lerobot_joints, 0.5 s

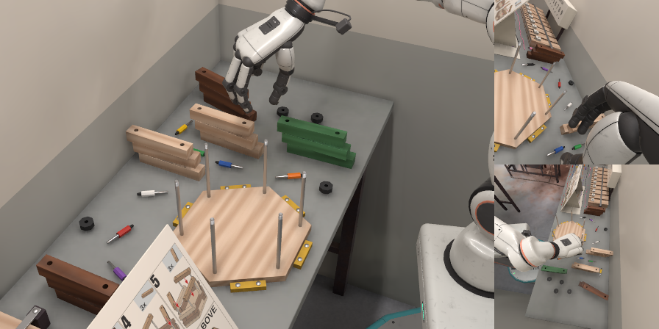R joints 38 6 98 20 77 -105, 558 -209 209, 6 2 -100, 86 51 6, 45, tips 21 34 176, 33 100 178, 9 100 178, -14 57 94, -30 56 85. Torso joints 404. Base. Camera 424 879 969, 11 -75 -65, -99 -15 0
{"j1.pos": 38.5, "j2.pos": 6.0, "j3.pos": 98.0, "j4.pos": 19.9, "j5.pos": 77.3, "j6.pos": -105.4, "grip.pos": 33, "thumb_x.pos": 21.4, "thumb_y.pos": 33.8, "thumb_z.pos": 176.5, "index_x.pos": 33.5, "index_y.pos": 99.6, "index_z.pos": 177.6, "middle_x.pos": 8.9, "middle_y.pos": 99.6, "middle_z.pos": 177.7, "ring_x.pos": -14.0, "ring_y.pos": 56.9, "ring_z.pos": 93.7, "little_x.pos": -30.2, "little_y.pos": 55.6, "little_z.pos": 84.8, "t1.pos": 404.5, "forward.pos": 0.0, "left.pos": 0.0, "turn_left.pos": 0.0}

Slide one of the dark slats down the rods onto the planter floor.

{"j1.pos": 24.9, "j2.pos": 17.7, "j3.pos": 83.8, "j4.pos": 18.7, "j5.pos": 91.9, "j6.pos": -120.7, "grip.pos": 33, "thumb_x.pos": 21.5, "thumb_y.pos": 33.7, "thumb_z.pos": 176.5, "index_x.pos": 33.5, "index_y.pos": 99.8, "index_z.pos": 177.7, "middle_x.pos": 8.8, "middle_y.pos": 100.1, "middle_z.pos": 177.6, "ring_x.pos": -14.1, "ring_y.pos": 56.7, "ring_z.pos": 93.9, "little_x.pos": -29.9, "little_y.pos": 55.6, "little_z.pos": 85.3, "t1.pos": 404.4, "forward.pos": -0.2, "left.pos": 0.2, "turn_left.pos": 0.0}
